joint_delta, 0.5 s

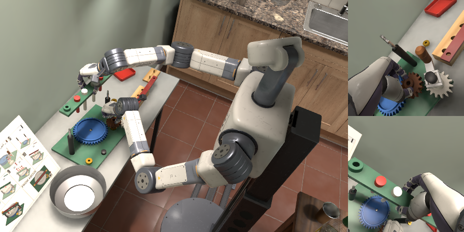R joints 82 4 -70 70 40 -88 62, 679 47 307, 3 -1 -100, 100 -6 3, 35, tips 16 22 124, 24 72 125, 7 72 125, -10 43 56, -22 42 51. L joints 39 6 -46 83 17 -72 24, 605 -31 85, 0 0 -100, -92 40 0, 11, tips 15 -29 124, 15 -65 126, 7 -44 64, -10 -41 57, -22 -41 52. Torso joints 765. Base. Camera 154 828 1227, 14 -66 -74, -91 -38 17

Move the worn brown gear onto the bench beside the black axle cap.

R501501501503500497501485t504543482i497476492m499479492r500500500l501499500 L438601516678523437517489t501485496i502515495m500499499r499498498l500500500 B500500500
